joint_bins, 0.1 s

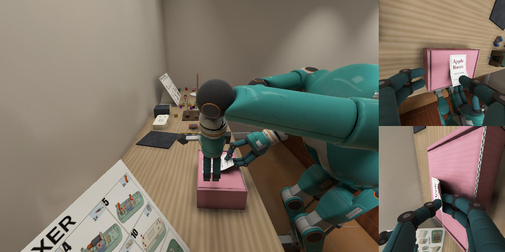R joints 114 4 -85 83 -145 92 105, 523 200 114, 82 3 -58, -58 -2 -82, 0, tips 0 -8 144, 12 7 144, -12 6 144. L joints 100 73 -65 63 -63 90 -74, 598 318 183, 0 -42 -91, 0 -91 42, 60, tips 0 39 137, 12 -39 139, -12 -38 139. Torso joints 418. Base. Camera 620 730 479, 8 -91 -40, -100 -7 -3

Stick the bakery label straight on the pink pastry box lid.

128 128 128 128 128 128 128 1 128 128 128 128 128 128 128 128 128 128 128 128 129 128 127 129 122 128 128 128 128 128 128 128 128 128 128 128 128 128
